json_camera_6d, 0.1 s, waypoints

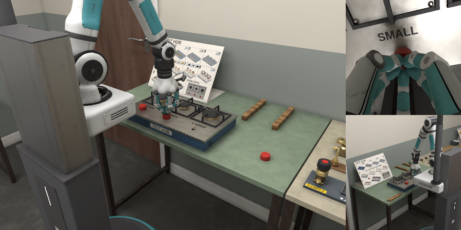R -28 -21 1168, 3 88 47, -27 46 -85, 10, tips 0 -13 146, 11 -4 146, 8 10 146, -7 10 145, -12 -4 145. Base. Camera 632, -3 -88 -47
{"arm": {"position": [-0.028, -0.021, 1.168], "rotation": [0.964, 0.101, -0.247, -0.266, 0.458, -0.848], "gripper": 0.010, "thumb": [0.000, -0.013, 0.146], "index": [0.011, -0.004, 0.146], "middle": [0.008, 0.010, 0.146], "ring": [-0.007, 0.010, 0.145], "little": [-0.012, -0.004, 0.145]}, "base": [0.000, 0.000, 0.000]}

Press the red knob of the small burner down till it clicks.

{"arm": {"position": [-0.029, -0.006, 1.175], "rotation": [0.964, 0.099, -0.248, -0.265, 0.460, -0.847], "gripper": 0.012, "thumb": [0.000, -0.014, 0.146], "index": [0.013, -0.005, 0.147], "middle": [0.009, 0.011, 0.147], "ring": [-0.008, 0.011, 0.146], "little": [-0.013, -0.004, 0.146]}, "base": [0.000, 0.000, 0.000]}
